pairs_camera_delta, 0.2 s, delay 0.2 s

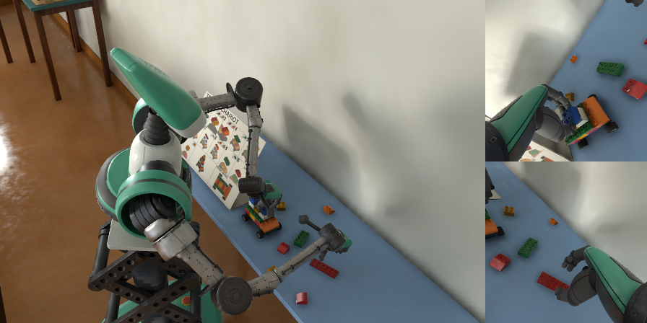R 272 294 1557, -15 71 68, 60 -48 64, 42, tips 15 18 124, 23 75 125, 6 75 125, -10 40 66, -21 39 59. L 83 161 1692, -19 57 80, -84 33 -44, 26, tips 16 -24 125, 24 -65 126, 6 -66 125, -10 -43 56, -22 -42 51. Base. Camera 1285, 3 -78 -63

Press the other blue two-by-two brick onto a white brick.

R: grip=+1 thumb thumb_x=+0 thumb_y=+0 thumb_z=+0 index index_x=+0 index_y=+0 index_z=+0 middle middle_x=+0 middle_y=+0 middle_z=+0 ring ring_x=+0 ring_y=+0 ring_z=+0 little little_x=+0 little_y=+0 little_z=+0 | L: position x=-2 y=+2 z=+2 grip=-15 thumb thumb_x=+2 thumb_y=-24 thumb_z=-7 index index_x=-2 index_y=+15 index_z=-5 middle middle_x=+0 middle_y=+8 middle_z=-3 ring ring_x=+0 ring_y=+0 ring_z=+0 little little_x=+1 little_y=+1 little_z=+1 | base forward=+0 left=+0 turn_left=+0.0
